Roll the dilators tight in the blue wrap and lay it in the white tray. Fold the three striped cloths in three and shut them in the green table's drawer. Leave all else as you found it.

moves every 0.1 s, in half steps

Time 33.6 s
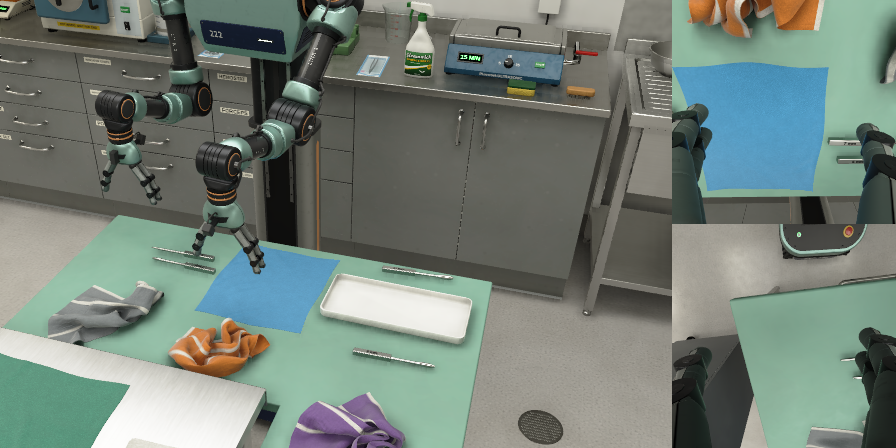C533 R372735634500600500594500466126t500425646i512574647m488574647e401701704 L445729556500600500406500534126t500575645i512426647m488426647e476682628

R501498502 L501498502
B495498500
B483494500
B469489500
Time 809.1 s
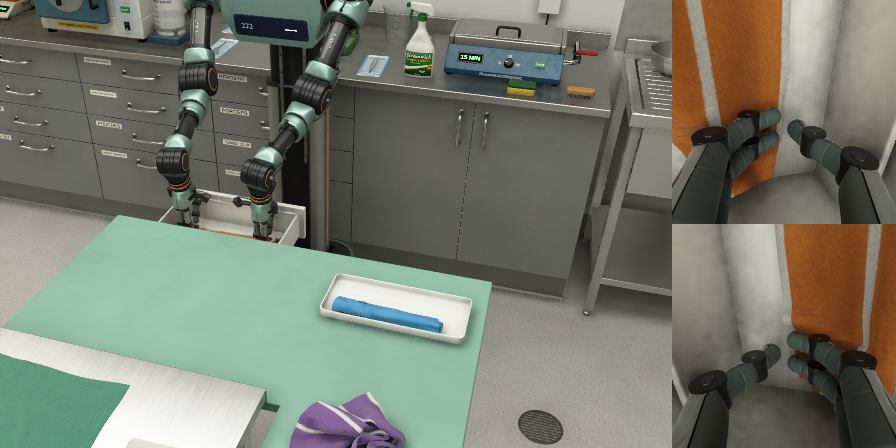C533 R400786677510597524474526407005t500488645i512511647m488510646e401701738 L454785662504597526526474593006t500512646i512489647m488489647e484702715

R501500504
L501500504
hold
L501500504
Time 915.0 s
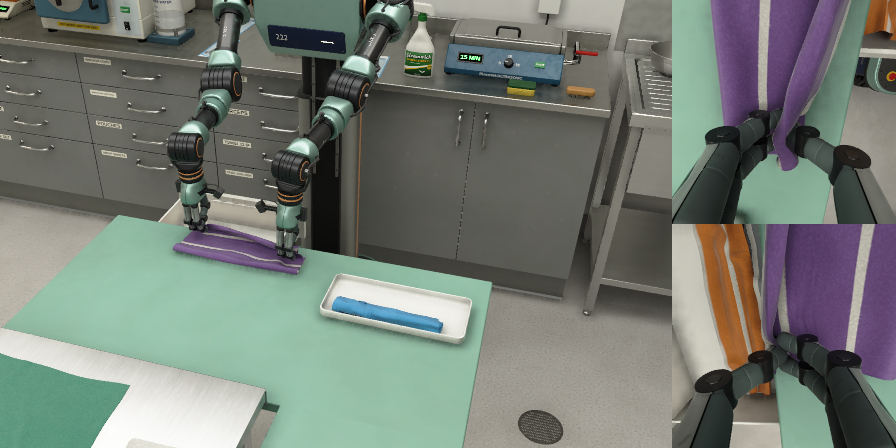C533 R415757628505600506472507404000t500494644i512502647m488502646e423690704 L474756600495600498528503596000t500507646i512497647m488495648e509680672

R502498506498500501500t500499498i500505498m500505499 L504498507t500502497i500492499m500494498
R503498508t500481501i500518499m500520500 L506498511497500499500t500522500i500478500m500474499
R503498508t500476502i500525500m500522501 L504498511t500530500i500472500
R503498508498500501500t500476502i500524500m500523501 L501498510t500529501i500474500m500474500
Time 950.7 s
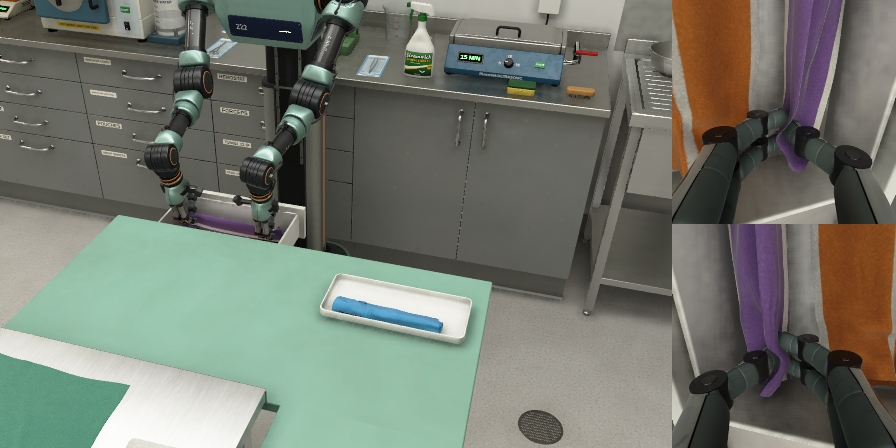C533 R398781674519596523472527408000t500490645i512502647m488503646e397703738 L456781656506596526528473592000t500507645i512496646m488496646e483704712

R496508487492500501500 L496508487494500502500
R497506491 L497506491494500502500
R497504492496500501500 L497504492
R499502496 L499502496
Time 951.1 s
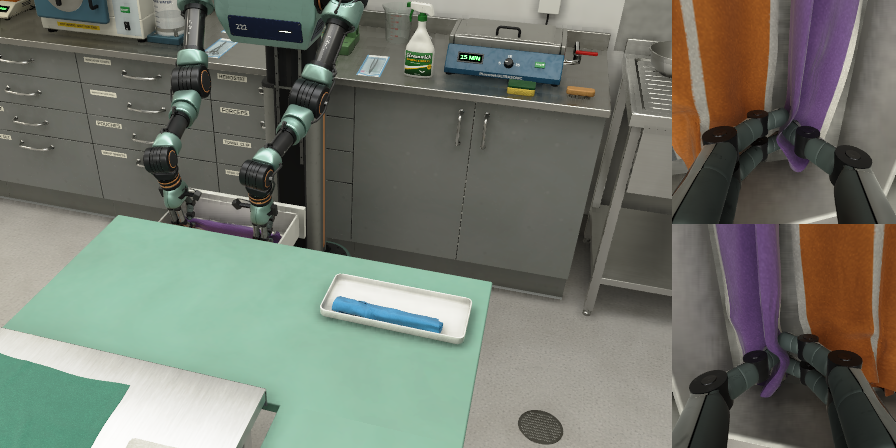C533 R397783671518596519472524407000t500490645i512502647m488503646e396702736 L455783654505597523528477593000t500507645i512496646m488496646e483702710

R499500498 L499500498498500501500
hold
L501498502
hold
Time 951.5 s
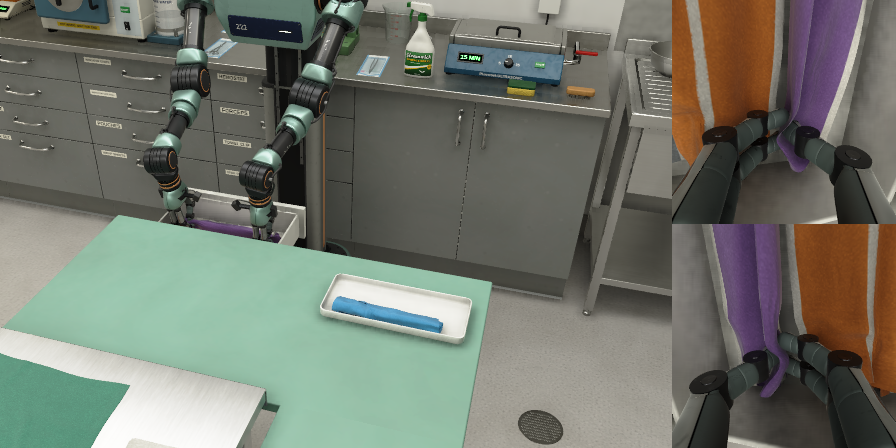C533 R397783671518597518472523407000t500490645i512502647m488503646e395701735 L454783653505597522528477593000t500507645i512496646m488496646e483702710

hold
R501500502498498501500 L503500501497500499500
R500502500497498503500 L502500499
R499502498 L499502498498498501500
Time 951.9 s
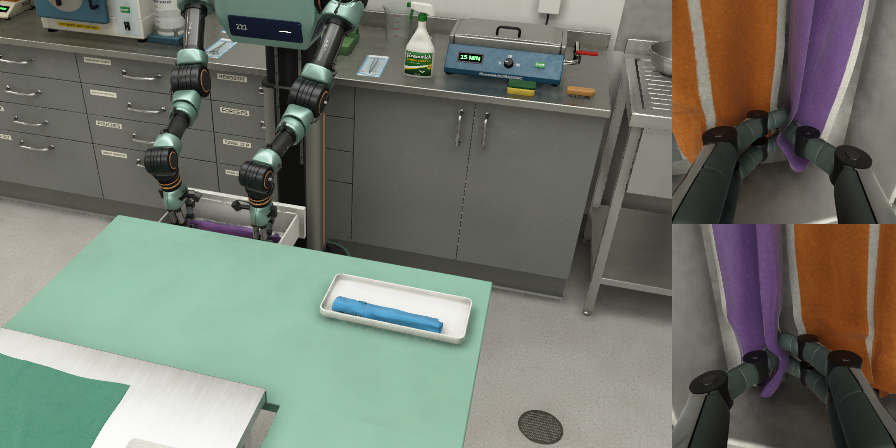C533 R397784671517597518472522406000t500490645i512502647m488503646e396701736 L454783653505598521528478593000t500507645i512496646m488496646e483702710

R499500498497500503500 L499502498498498501500
L502500499498500501500
hold
hold
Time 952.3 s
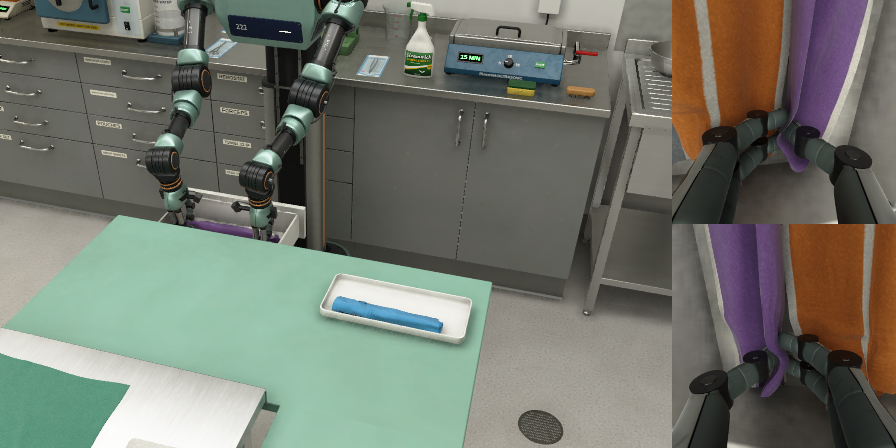C533 R397784670516597516472520406000t500490645i512502647m488503646e396701736 L454784652504598520528479594000t500507645i512496646m488496646e483701709

hold
R498498501t500520488i500483490m500486492 L501496502498500501500t500479488i500516492m500514492
R499496498498500501500t500504496i500502497m500503498 L500496500496500501500t500497496i500498498m500497498
R499494498496500501500t500484501i500518500m500520501 L497496499t500519500i500480500m500480500
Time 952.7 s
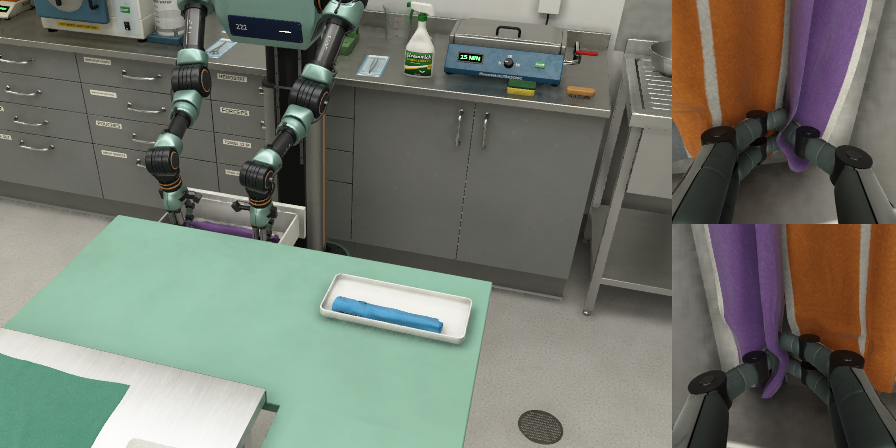C533 R397784669515598516472519406000t500490644i512504646m488505645e396701736 L454784652504598519528481594000t500507644i512495645m488495645e483702710

R500494500496500501500t500476501i500524500m500527501 L499494498496500501500t500527501i500474501m500474501
R497496499496500501500t500475502i500526501m500526502 L499492496496500501500t500528501i500472501m500474501
R499494498496500501500t500486500i500519500 L499496498496500501500t500515500i500483500
R499494498496500501500t500496500 L497494499496500501500i500493500m500492500
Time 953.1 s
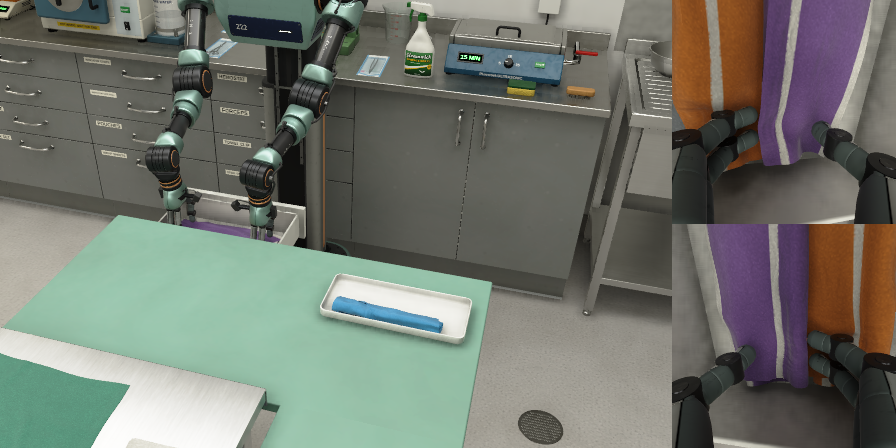C533 R396783669515598513472517406046t500466645i512529646m488530647e397702737 L454783650503598517528483594048t500534645i512469647m488469646e483703711

R499494498496500499500i500504500 L497496499496500501500i500498500
R499496498m500501500 L499494498496500501500m500499500
R497496499496500501500 L499496498496500499500
R499494498 L499496498496500499500
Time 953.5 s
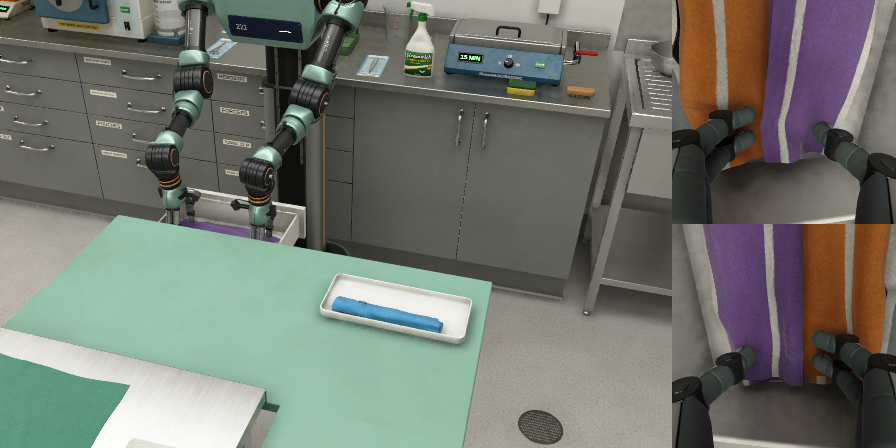C533 R396783668514598510472514405049t500466645i512533646m488533647e397703738 L453783649503599514528486595051t500535645i512467647m488467646e483703712

R499496498496500501500 L499494498496500501500
R499494496496500501500 L499494498496500501500
R499494498496500501500 L499496498496500501500
R499494498496500501500 L499494498496500501500
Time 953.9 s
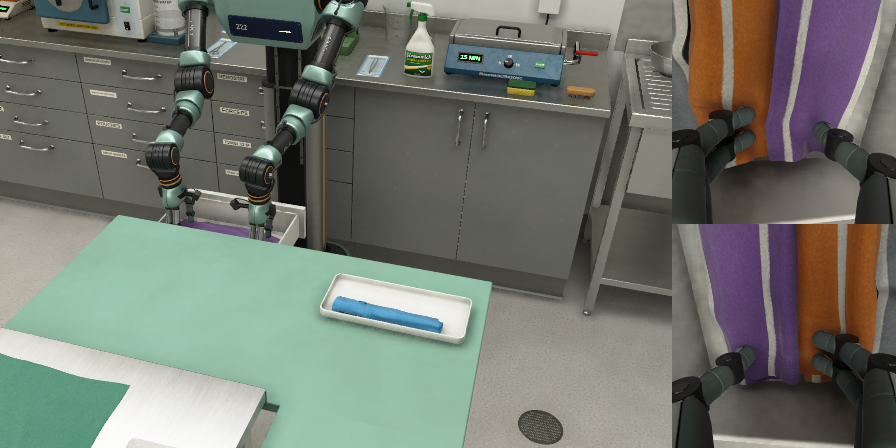C533 R396782667514599508472512405049t500466645i512533646m488533647e398704738 L453782649502599511528489595051t500535645i512467647m488467646e483704713

R499496498496500501500 L499494498496500501500
R499496498496500501500 L499496498496500501500
R500496500 L499496498
R500496500498498501500 L500496500498500501500
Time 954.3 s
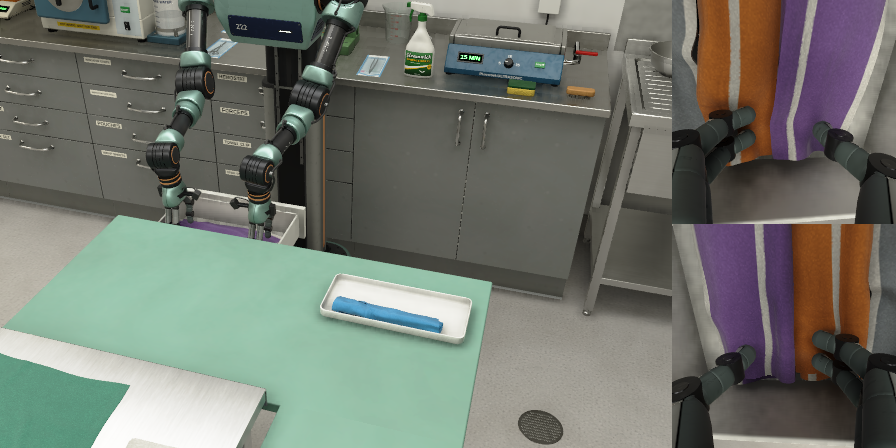C533 R395782666513599506471510405049t500466645i512533646m488533647e398704739 L453782648501600509528491596051t500535645i512467647m488467646e483705714

hold
hold
hold
R501494504 L501494502t500492500i500508500m500508500
R501488504 L501488502t500489500i500512500m500511500
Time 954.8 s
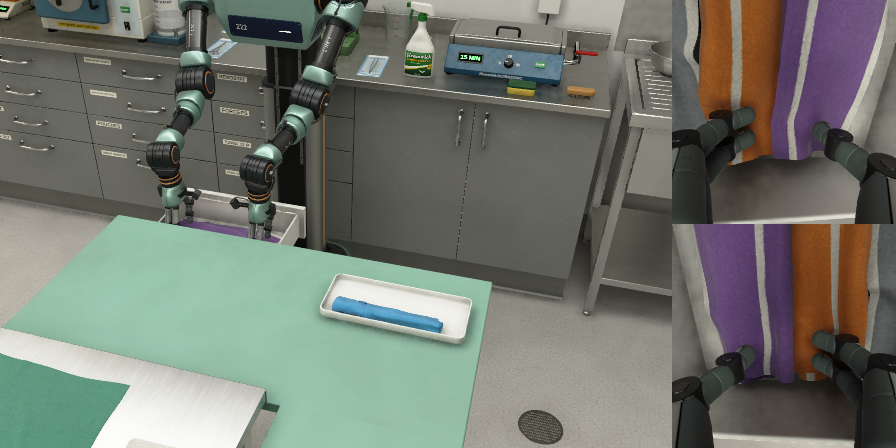C533 R395781666513599506472509404049t500466645i512533646m488533647e398704739 L453781647501600509528491596049t500533645i512468647m488468646e483705714

R501478504500502500500 L501478504t500488500i500512500m500511500
R501470502 L502468506t500488500i500512500m500511500
R501458502 L502458506t500489500i500512500m500511500
R499448503 L504448505501502502500t500490500i500507500m500511500
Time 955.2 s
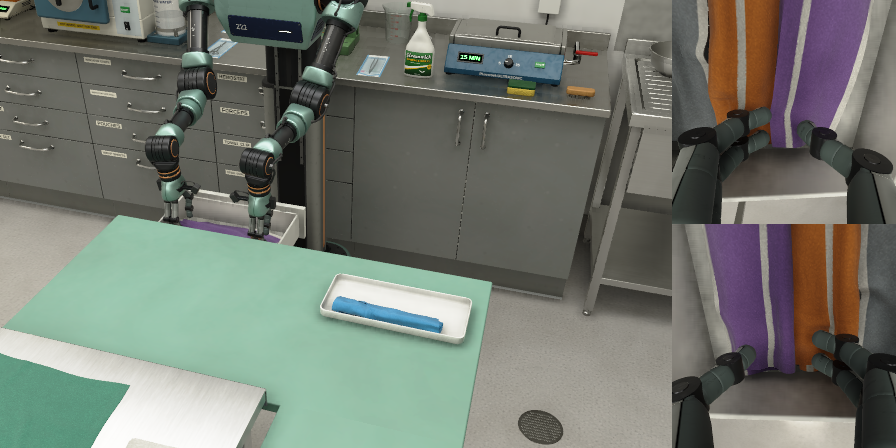C533 R395776666513599506471509405049t500466645i512533646m488533647e399705741 L453775648501600509528491596020t500519645i512483647m488481646e483706716

R496436501 L504436507501502504500t500494498i500505498m500505499
R496432499502500499500 L506430511501500504500t500498500i500503500m500502500
R494438496 L504438513501500504500t500496499i500504499m500503499
R492450496502500499500 L507452515501498504500t500488495i500510497m500510497
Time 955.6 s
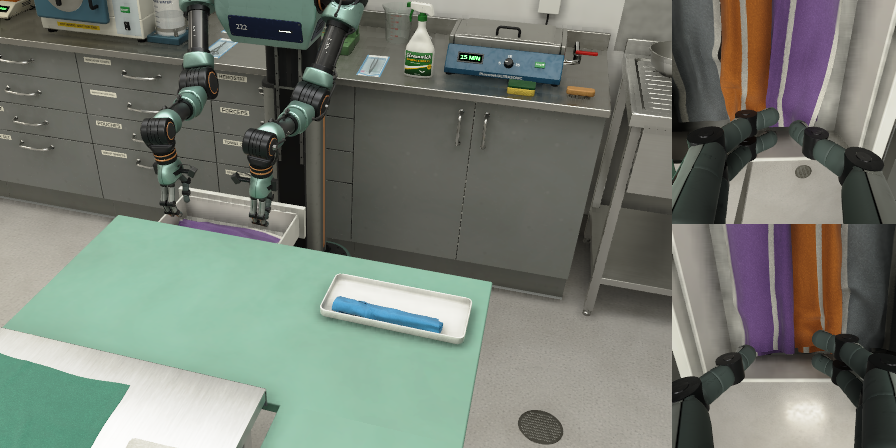C533 R394762665513599506471510405049t500466645i512533646m488533647e400705740 L454762650498600509529492595008t500513645i512488646m488487646e483708719

R493464498 L507470515498492507500t500499500i500501500m500501500
R496476499 L509486516496486512500t500493497i500506498m500506498
R498484501 L510494518494484515500t500507503i500496502m500496502
R498486501 L513496519494484515500t500505503m500498502
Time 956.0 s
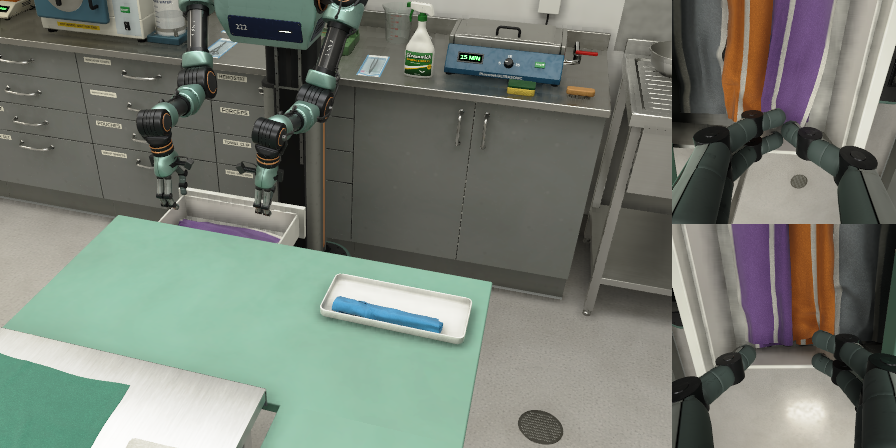C533 R393757664513599507471510405049t500466645i512533646m488533647e400704739 L455758653490599506521496598000t500506642i512493645m488492645e487712724

R498488501 L513498519494482515500
R498490501 L511498522494482515500
R498490501 L511496522492482515500
R498490501 L512496523492484515500
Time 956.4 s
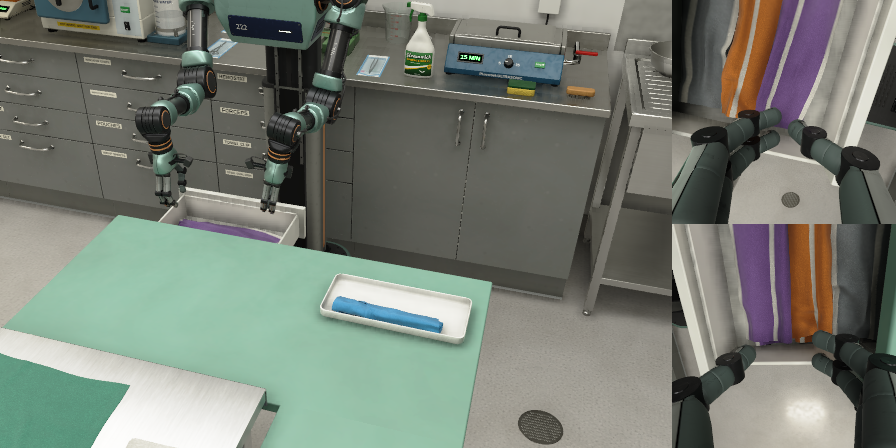C533 R393755664513599507471510405049t500466645i512533646m488533647e399704739 L457758656479598499509503600006t500512646i512490646m488489647e492717732

R498490501 L514498523494484515500
R499492503 L514498523494482515500
R498492501 L512498523494482515500
R498494501 L513498525494482515500
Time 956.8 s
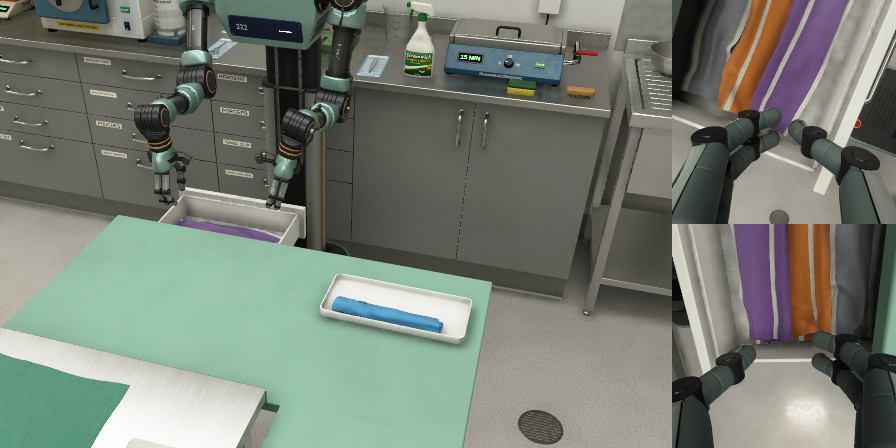C533 R392754664513599507471510405049t500466645i512533646m488533647e399703738 L460757661469595492496507600006t500512646i512489646m488489647e499720740

R498492501499500503500 L513498525492484515500
R499492503 L513498525492484515500
R501492502 L512498523494482515500
R498492501 L510500524494482515500
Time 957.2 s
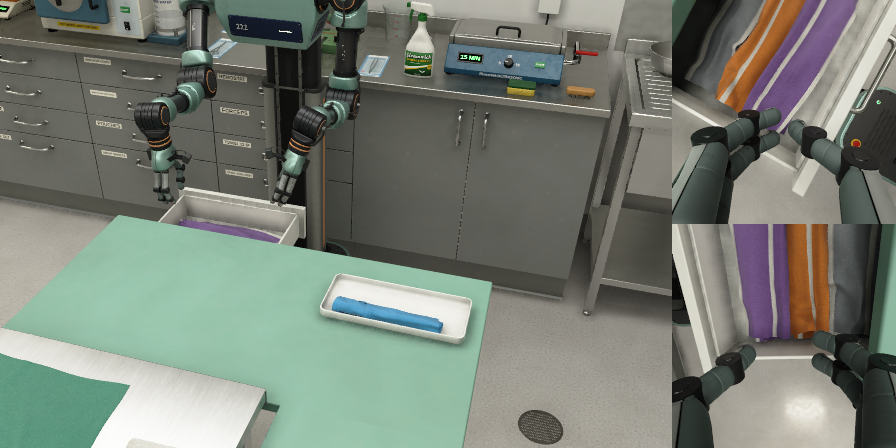C533 R392752664512599506471510405049t500466645i512533646m488533647e399703738 L462757665461590483482511598006t500512646i512489646m488489647e507722750

R497490499 L509500522492484515500
R498490501 L510500524493484517500
R498490501 L511500526494482515500
R498490501 L509502527494482515500
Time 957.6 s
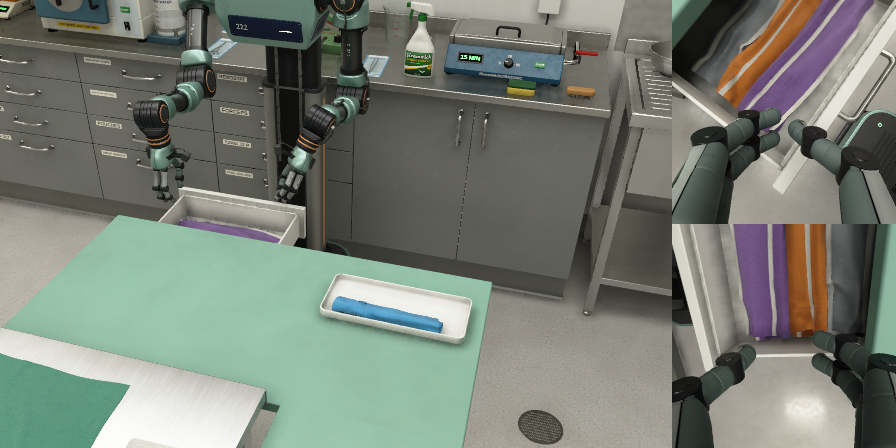C533 R392751663512599506471510405049t500466645i512533646m488533647e399703737 L464757670454585473469513594006t500512646i512489646m488489647e514723760

R496490501 L509502527492482515500
R496490501 L509502527492484515500
R498490501 L509504527492484515500
R498490501 L509506527494482515500
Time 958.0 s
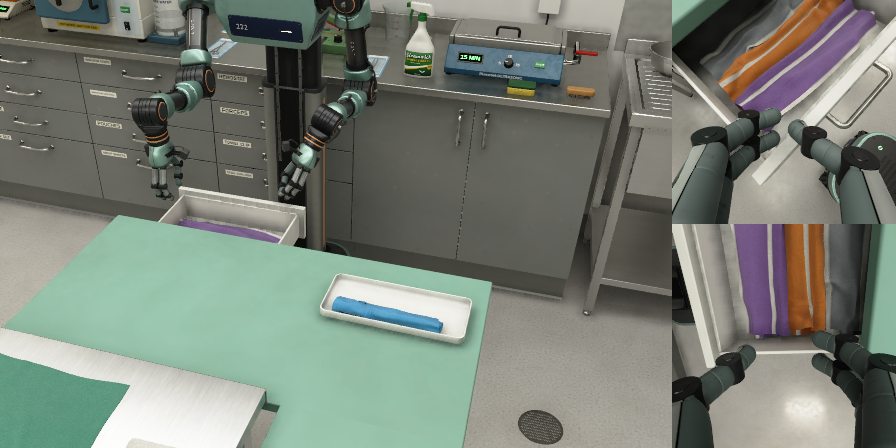C533 R391749663512599506471510405049t500466645i512533646m488533647e399702737 L466758674449578464457513590006t500512646i512489646m488489647e521721772

R498490501 L507506527494482515500
R498490501 L506506525492484515500
R498490501 L506508525492484515500
R498490501 L506508523492482515500
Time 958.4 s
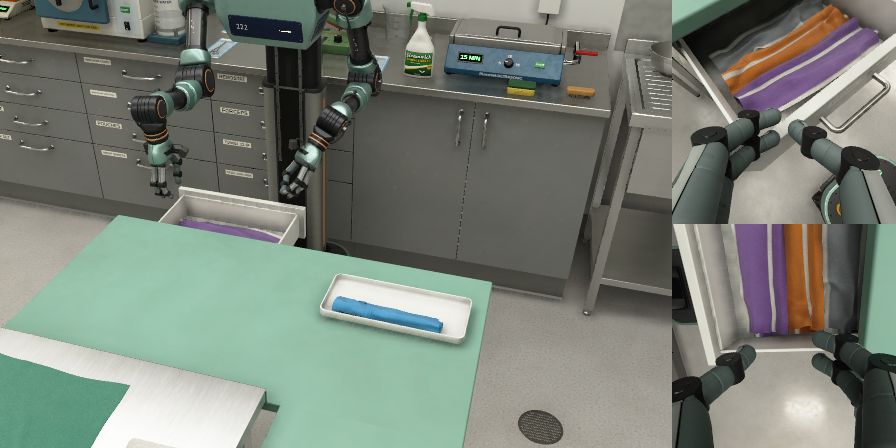C533 R391747663512599506471510405049t500466645i512533646m488533647e398702736 L467760680446570453444512582006t500512646i512489646m488489647e524717783

R498490501 L503510522494482515500
R498490501499500503500 L503510520494482515500
R498490501 L502512518492484515500
R498490501 L501516516492484515500
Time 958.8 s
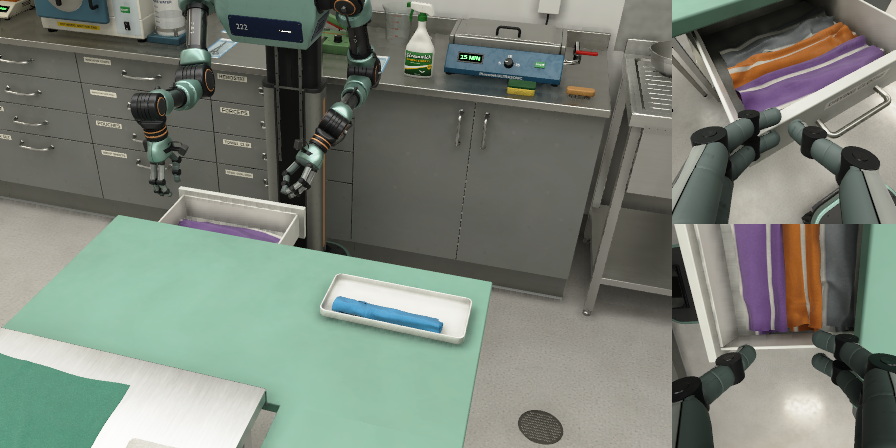C533 R390746662511599506471509405049t500466645i512533646m488533647e399702736 L468762683446563444434509574006t500512646i512489646m488489647e523713792

R498488501 L501528515492482515500
R498490501 L498542513494482515500
R498492501 L498552513494484513500
R498492501 L497558511494486513500
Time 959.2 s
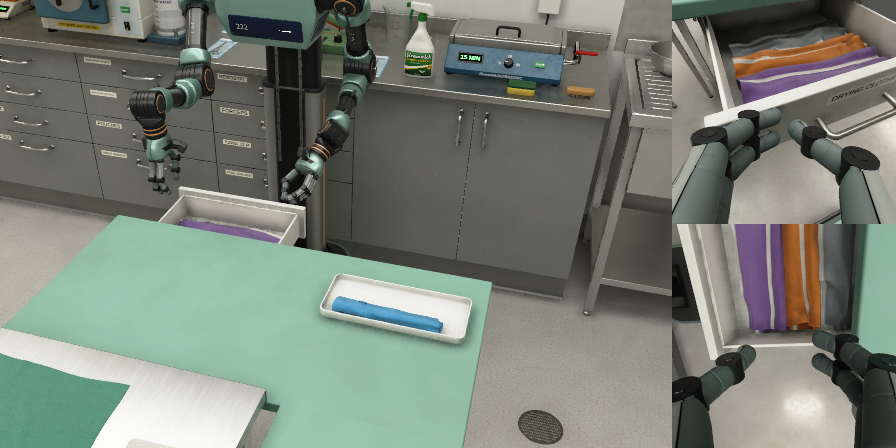C533 R390744662511599506471509405049t500466645i512533646m488533647e398701735 L468770686447553433423504564006t500512646i512489646m488489647e519712797

R498492501 L499552509495488510500
R499492503 L500540506496490508500
L499528504497494505500
L499516503499496503500
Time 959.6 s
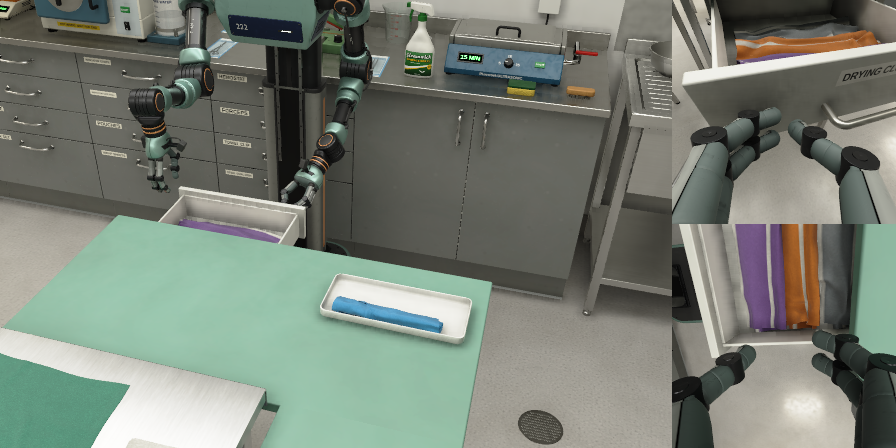C533 R390743662511599506471509405049t500466645i512533646m488533647e398701735 L468779687449548428419501558006t500512646i512489646m488489647e517712796

L499506503
R500498500
hold
hold
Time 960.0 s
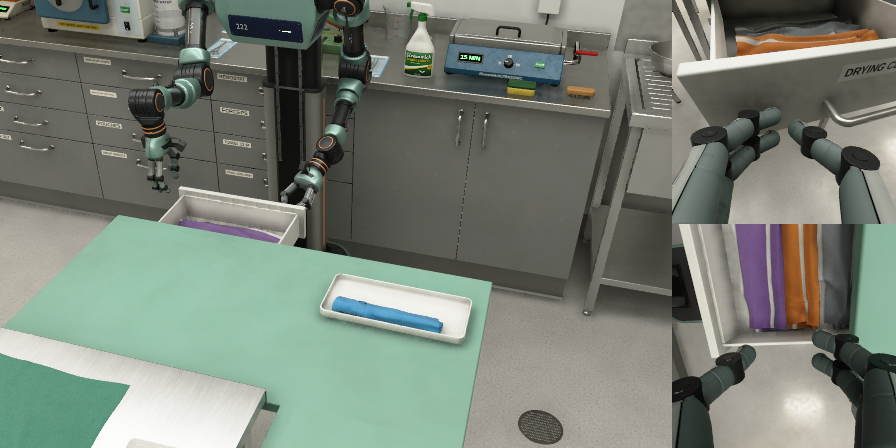C533 R390743662511599506471509405049t500466645i512533646m488533647e398701735 L468780687450547428418501557006t500512646i512489646m488489647e516713795

hold
hold
hold
L498498501
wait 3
L499500498
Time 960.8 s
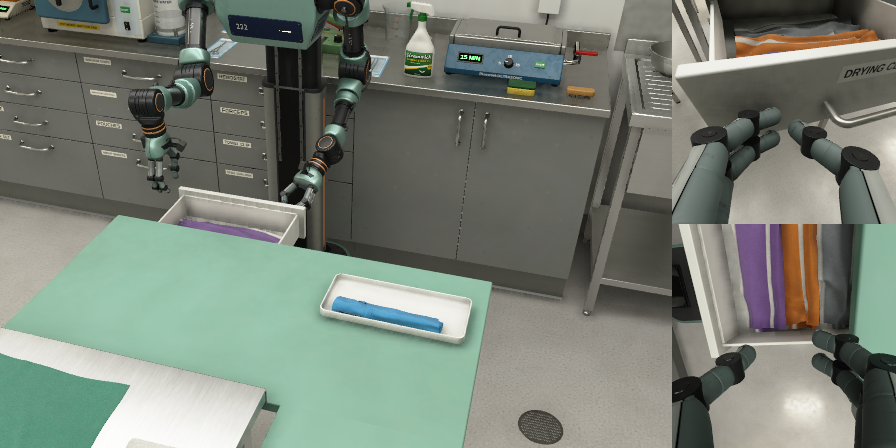C533 R390743662511599506471509405049t500466645i512533646m488533647e398701735 L467780687450547428418501557006t500512646i512489646m488489647e516713795

L499502496
L499504492
L499504492
L497504491
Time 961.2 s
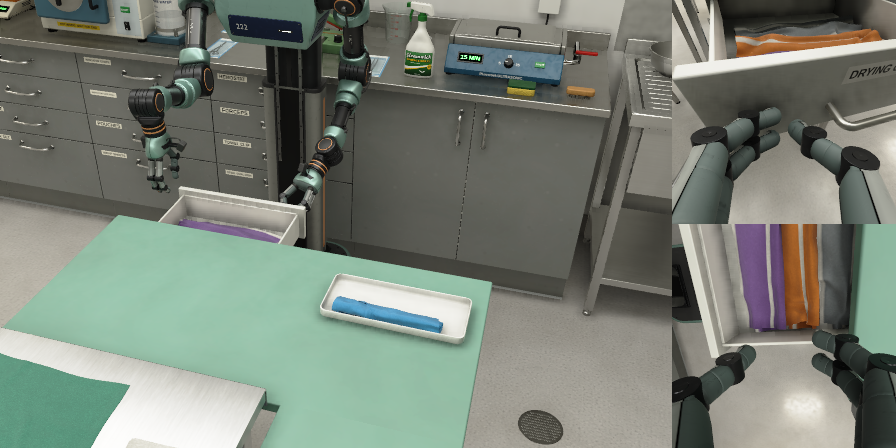C533 R390743662511599506471509405049t500466645i512533646m488533647e398701735 L467781685450547428418501557006t500512646i512489646m488489647e516714794

L497504491
L497504491
L497504491
L496506487
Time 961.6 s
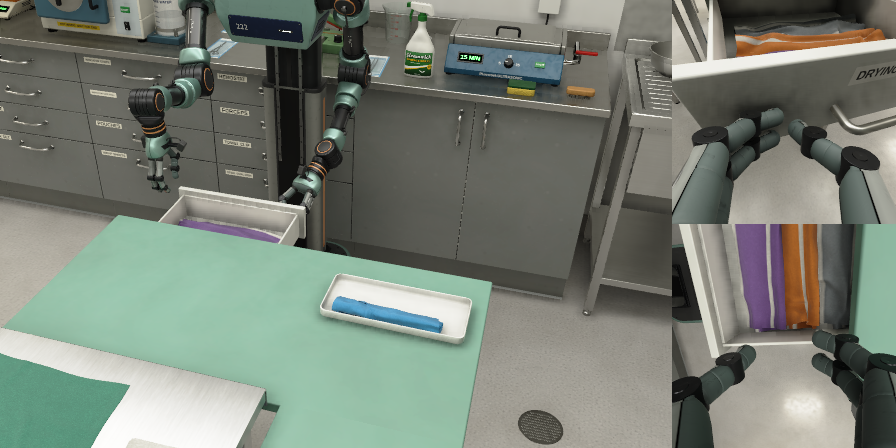C533 R390743662511599506471509405049t500466645i512533646m488533647e398701735 L467782683450547428418501557005t500512646i512492645m488489647e515715792

L494506483i500496503
L493504479i500493504
L492502477i500491505
L492500475i500489505
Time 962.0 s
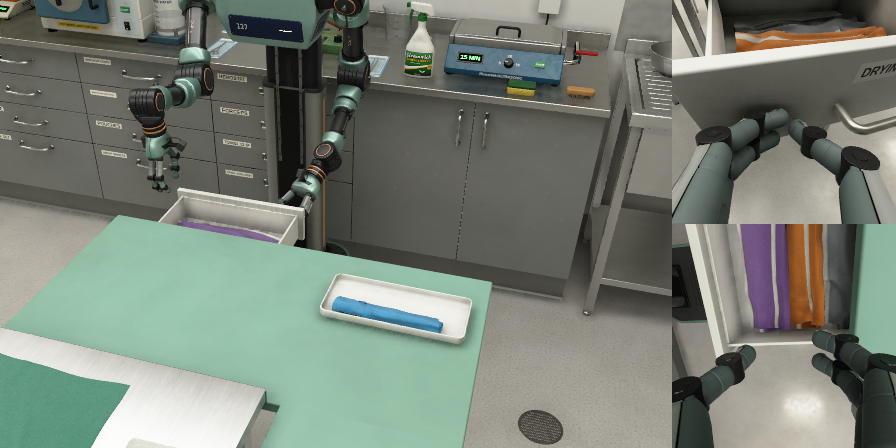C533 R390743662511599506471509405049t500466645i512533646m488533647e398701735 L466784680450547428418501557003t500512646i512495644m488489647e515716789

L491500472i500488505
L489500468i500487505
L489500466i500486506
L490500463i500485506
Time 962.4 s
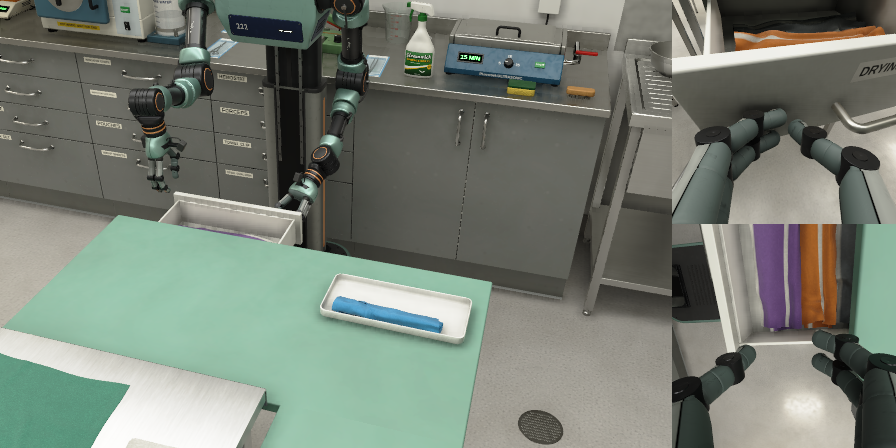C533 R390743662511599506471509405049t500466645i512533646m488533647e398701735 L464784675449547428418501558004t500512646i512494645m488489647e513718784

L490498463i500485506
L492498463i500484505
R501498502 L492498463i500484505
L492498463i500483505
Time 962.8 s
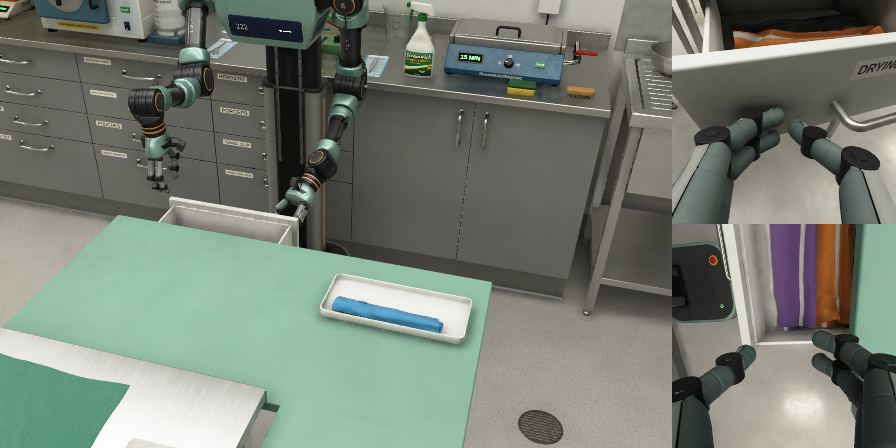C533 R389743662511599506471509405049t500466645i512533646m488533647e398701735 L462784668449547428418500558005t500512646i512492646m488489647e512720778

L491498461i500483505
L491498461
L491496461i500483505
L492496463
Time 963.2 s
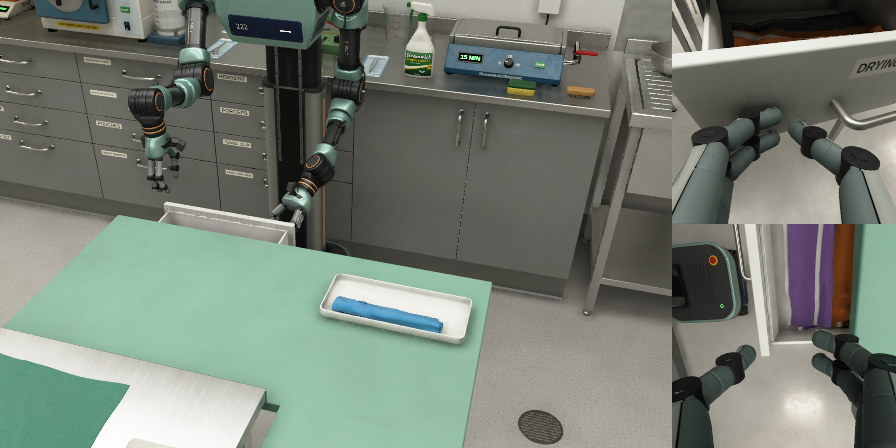C533 R390743662511599506471509405049t500466645i512533646m488533647e398701735 L460784661449548428418500558006t500512646i512490646m488489647e510721772

L492496463
L492496463
L492496463
L491496461
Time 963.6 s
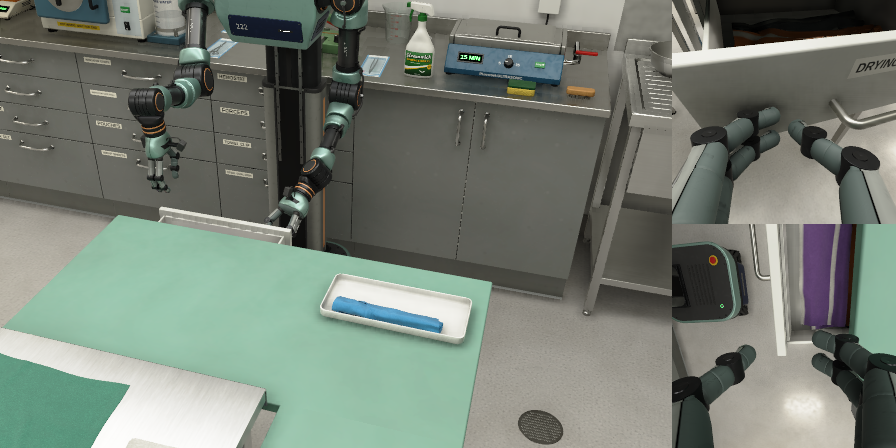C533 R390743662511599506471509405049t500466645i512533646m488533647e398701735 L458784656449548428418500558007t500512646i512488647m488489647e509722766

L491498461
L491498461
L492496463
L492496463
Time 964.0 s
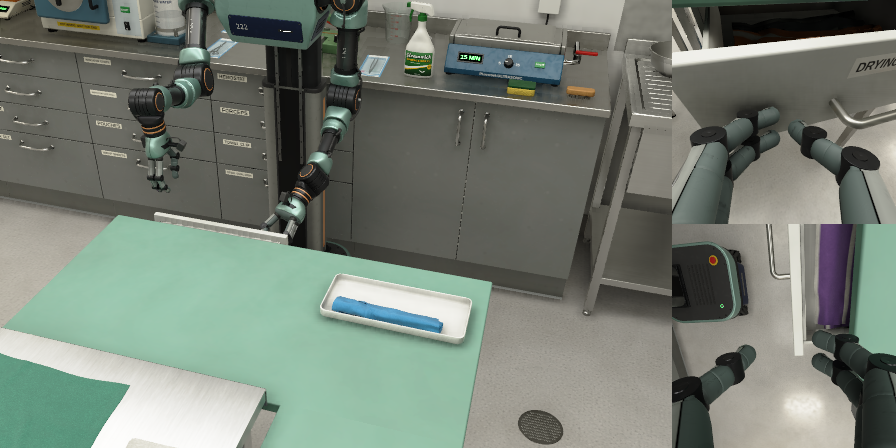C533 R390743662511599506471509405049t500466645i512533646m488533647e398701735 L456784648449547428418500558007t500512646i512488647m488489647e507723759

L492496463i500487504
L491496461
L491496461i500487503
L491496461
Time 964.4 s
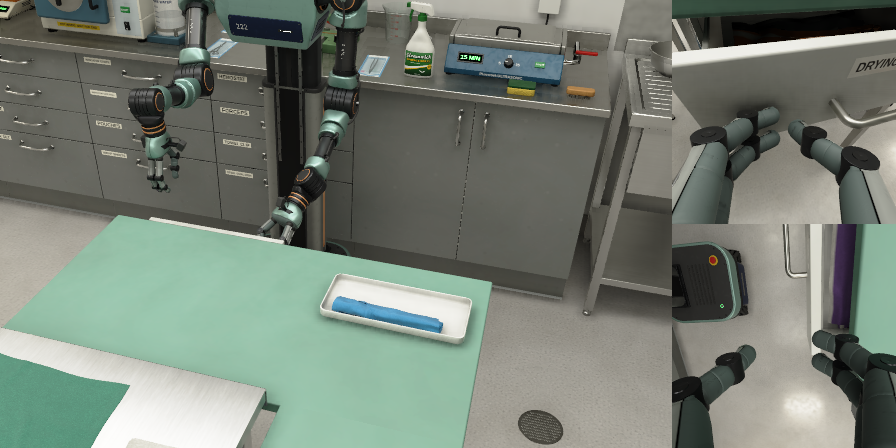C533 R390743662511599506471509405049t500466645i512533646m488533647e398701735 L455784642449548428418500558007t500512646i512488647m488489647e505722752

L492496463i500488503
L492496465
L493496466
L494496468
